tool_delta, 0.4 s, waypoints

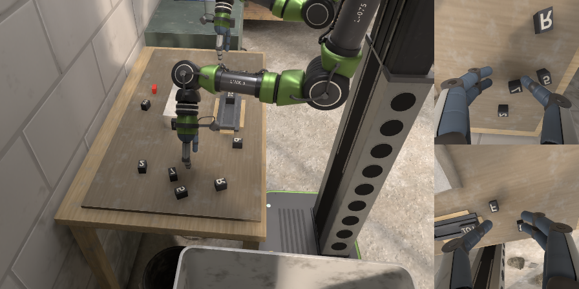R 17 659 1211, 0 100 0, 24 0 97, 48, tips 0 -33 145, 12 32 147, -12 32 147. L -82 721 716, 0 100 0, -8 0 -100, 48, tips 0 33 145, 12 -32 146, -12 -32 146. Base. Camera 804, 0 69 73, 100 0 0

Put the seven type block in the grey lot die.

R499500500500500500501t500500500i500500500m500500500 L501500500500500500499t500500500i500500500m500500500 B543533501
